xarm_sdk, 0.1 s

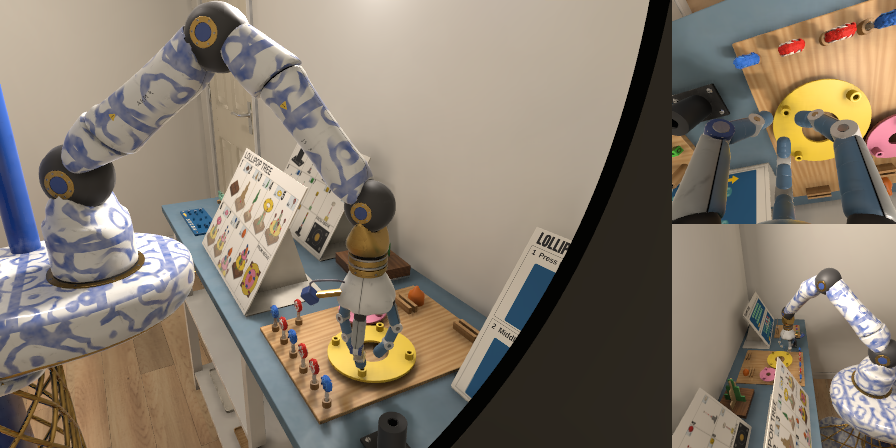R 426 -328 873, -1 0 -100, 71 71 0, 30, tips 0 -23 147, 20 11 147, -20 11 146. Base. Camera 90 -862 1345, 44 82 -37, 88 -47 0
arm.set_servo_cartesian([426.1, -328.2, 873.2, -179.9, -0.3, 134.9])
arm.set_gripper_position(180)
arm.move_thumb(0.0, -23.3, 146.9)
arm.move_index(19.7, 11.2, 146.8)
arm.move_middle(-20.1, 11.3, 146.5)
base.move(0.0, 0.0, 0.0)

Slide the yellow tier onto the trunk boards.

arm.set_servo_cartesian([426.3, -327.2, 871.0, -179.9, -0.3, 134.9])
arm.move_index(19.9, 11.2, 146.8)
arm.move_middle(-20.2, 11.3, 146.4)
base.move(0.1, 0.1, 0.0)
